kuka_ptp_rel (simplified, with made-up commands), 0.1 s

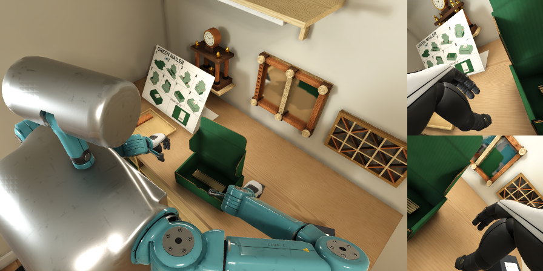R joints 84 56 -115 136 18 -73 99, 391 -206 159, 9 0 -100, 100 0 9, 68, tips 15 5 124, 21 88 125, 4 88 126. L joints 3 29 -35 132 -14 -89 71, 382 195 118, 19 -10 -98, -89 -44 -13, 44, tips 15 -17 124, 21 -76 125, 4 -76 126. Torso joints 443. Base. Camera -79 -398 1000, 53 44 -73, 64 -77 0

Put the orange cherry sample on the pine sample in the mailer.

R: GRIP(68.3)
L: PTP_REL {A1 -0.55, A2 1.11, A3 2.01, A4 -1.34, A5 -0.63, A6 0.85, A7 3.00}
